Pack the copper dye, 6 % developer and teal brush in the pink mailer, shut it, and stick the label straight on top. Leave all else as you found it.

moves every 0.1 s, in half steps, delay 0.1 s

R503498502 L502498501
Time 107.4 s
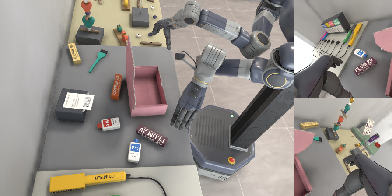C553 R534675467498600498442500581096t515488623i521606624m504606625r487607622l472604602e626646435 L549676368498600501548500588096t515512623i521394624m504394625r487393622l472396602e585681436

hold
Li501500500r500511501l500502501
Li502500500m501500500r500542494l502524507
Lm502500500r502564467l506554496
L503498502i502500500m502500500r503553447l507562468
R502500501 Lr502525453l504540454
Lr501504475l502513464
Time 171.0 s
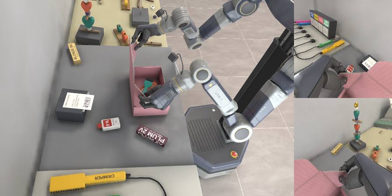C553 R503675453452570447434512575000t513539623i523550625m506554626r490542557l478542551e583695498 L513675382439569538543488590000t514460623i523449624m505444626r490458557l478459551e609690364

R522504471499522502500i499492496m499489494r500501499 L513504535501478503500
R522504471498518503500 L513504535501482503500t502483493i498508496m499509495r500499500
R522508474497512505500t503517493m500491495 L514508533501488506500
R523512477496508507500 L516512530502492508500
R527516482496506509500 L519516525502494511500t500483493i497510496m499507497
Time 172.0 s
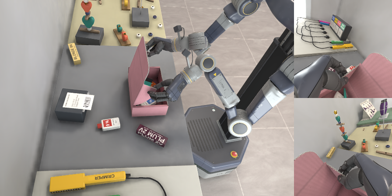C553 R515679445427555460458509590000t516538624i524552625m505551625r490543556l478542551e593701493 L523679392419555519516490598000t517461624i523447625m507447625r490457556l478458551e619699374

R522536500496504517500 L521536509501496517500
R519534501497502515500 L519532508500498514500
R514528500498502511500 L513526506501498510500
R511520498498500506500 L507518507500500507500
R505514496 L504512505
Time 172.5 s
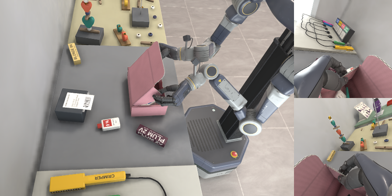C553 R521686447416539462462506592000t515538624i523551625m505552625r490543556l478542551e609706497 L528686393409539514512493599000t516461624i523448624m507447625r490457556l478458551e635706380

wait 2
Rt501518493 Lt501487495i499507498m499506497
Lt500495499i500502499m500502499
Lt500501500i500499500m500499500
L498504506t500502500i500498500m500498500
Lt500503500i500497500m500497500
L499502504t500504500i500496500m500496500
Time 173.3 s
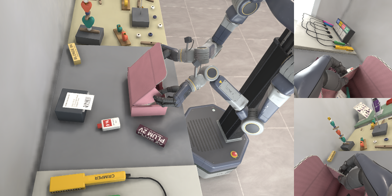C553 R521687447415537462462506592000t515538624i523551625m505552625r490543556l478542551e611707497 L529687393408537514512493599001t516462624i524446625m507446625r490457556l478458551e638706381

Lt500512500i501486500m500487499r500502503l500501504
Lt500517500i500482500m500478499r500503504l500501503
Li499480499m499478498r500501505l501502506
Lt499509500i499489500m499489500r500501503l501501503
Li500497501m499499501
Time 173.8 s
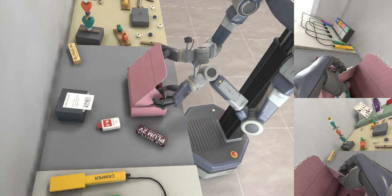C553 R521687447415537462461506592000t515537624i523550625m505551625r490543556l478542551e611707497 L529688394409538514513493599037t516478624i524427625m507425624r490459560l478460554e638706381

Lm500504501r500500502l500500502
Lm500503501r500500502
Li500501500
Lr500500502l500500502
Lr500500502
L503498499
L508498498r500500502l501500501
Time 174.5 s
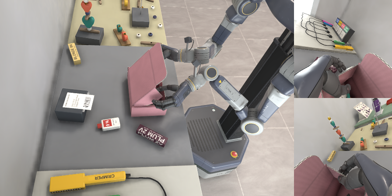C553 R521687447415537462461506592000t515537624i523550625m505551625r490543556l478542551e611707497 L529688394409538514513493599043t515482624i524424625m506424625r490459564l478461559e638706381

L518498498
L535496497
Rt500518493 L550496490
L553492471500502500500
L549486451
